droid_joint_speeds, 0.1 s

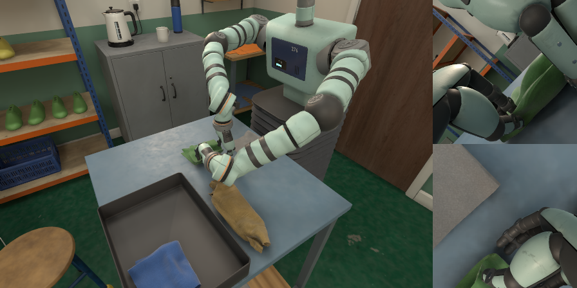R joints 107 5 -100 56 -93 78 135, 486 99 34, 0 -56 -83, 0 83 -56, 30, tips 13 18 104, 17 61 105, 3 61 105. L joints 83 46 -103 62 -5 65 43, 566 91 24, 0 -56 -83, 0 83 -56, 0, tips 14 -28 104, 18 -41 105, 3 -40 104. Torso joints 201. Base. Camera 858 672 576, -41 -68 -60, -85 52 -1

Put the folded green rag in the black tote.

[-0.01, 0.16, 0.10, 0.26, 0.00, -0.17, 0.17, 0.63, 0.000, 0.000, 0.000, 0.000, 0.000, 0.000, 0.000, 0.000, 0.000, 0.00, 0.00, 0.00, 0.00, 0.00, -0.01, 0.00, 1.00, 0.000, 0.000, 0.000, 0.000, 0.000, 0.000, 0.000, 0.000, 0.000, 0.000, 0.000, 0.000, 0.00]
